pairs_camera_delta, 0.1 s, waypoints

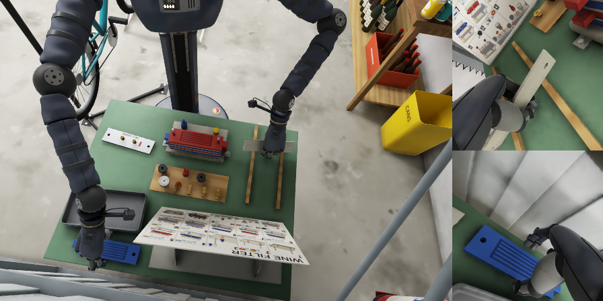R -371 305 849, -8 43 90, -17 88 -44, 63, tips 15 8 125, 24 85 125, 7 86 125, -10 40 66, -21 39 59. L 160 2 1054, 6 41 91, 27 -89 38, 0, tips 18 -49 119, 27 -57 125, 5 -46 120, -10 -43 56, -22 -42 50. Camera 1751, 8 -43 -90

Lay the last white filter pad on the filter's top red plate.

R: position x=+0 y=+0 z=+0 rotation rx=-0.3 ry=-0.6 rz=-0.4 grip=+1 thumb thumb_x=+0 thumb_y=-1 thumb_z=+0 index index_x=+0 index_y=+1 index_z=+0 middle middle_x=+0 middle_y=+0 middle_z=+0 ring ring_x=+0 ring_y=+0 ring_z=-1 little little_x=+0 little_y=+0 little_z=+0 | L: position x=+0 y=+0 z=+0 rotation rx=-0.3 ry=-0.3 rz=-0.2 thumb thumb_x=-1 thumb_y=+7 thumb_z=+2 index index_x=+0 index_y=-4 index_z=+0 middle middle_x=+0 middle_y=-8 middle_z=+2 ring ring_x=+0 ring_y=+1 ring_z=+1 little little_x=+1 little_y=+1 little_z=+0
